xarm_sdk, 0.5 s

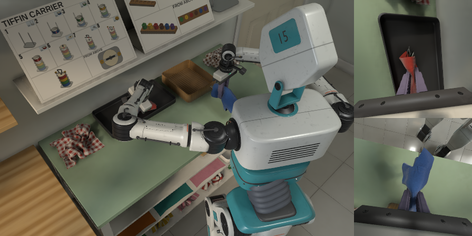R 489 45 870, 0 0 -100, -54 84 0, 16. L 521 486 814, 37 20 -91, 79 43 42, 14. Base. Camera -576 505 1942, 66 -14 -74, -21 -98 0
right.set_servo_cartesian([488.7, 44.9, 870.2, 180.0, 0.2, -147.2])
right.set_gripper_position(107)
left.set_servo_cartesian([521.0, 485.5, 813.8, 155.0, 0.0, 118.7])
left.set_gripper_position(92)
base.move(0.0, 0.0, 0.0)

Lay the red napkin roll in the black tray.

right.set_servo_cartesian([488.5, 45.2, 870.3, 179.9, 0.2, -147.2])
right.set_gripper_position(88)
left.set_servo_cartesian([515.6, 482.4, 804.8, 156.1, 0.1, 118.7])
left.set_gripper_position(71)
base.move(0.1, -0.1, 0.0)
